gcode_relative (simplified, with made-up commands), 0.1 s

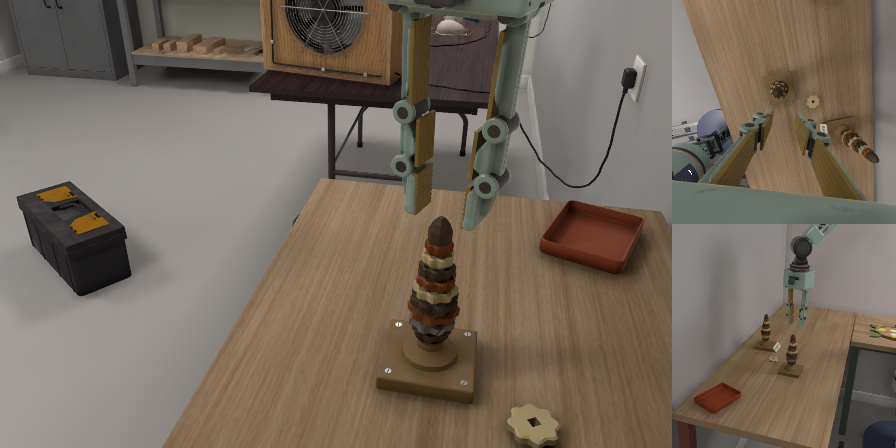R 672 282 1072, 0 -1 -100, 94 -34 0, 43. Base. Camera 690 -229 1323, -20 85 -49, 97 23 0

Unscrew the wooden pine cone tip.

G91 G1 X-0.9 Y5.6 Z0.5 A0.0 B-0.5 C-6.0 S43.5
